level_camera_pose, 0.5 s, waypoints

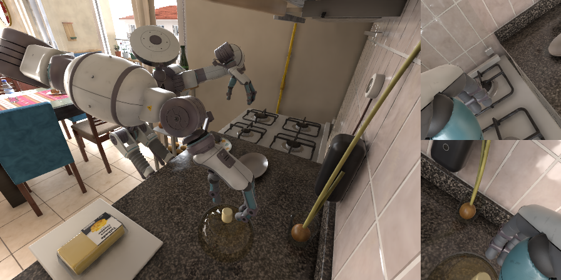R 55 387 335, -1 100 0, 85 1 -52, 49, tips 21 23 153, 30 92 155, 6 93 154. L 163 339 1016, 0 100 0, -85 0 53, 104, tips 21 4 153, 30 -120 155, 5 -120 155. Camera 510, 1 51 86, 100 -2 0
R514597334499600500585501448049t500500500i500500500m500500500 L541585504500600500415500553104t500500500i500500500m500500500

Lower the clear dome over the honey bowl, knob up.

R513598334500600500585500448050t500499500m500499500 L541585505500600500415500553105t500501500
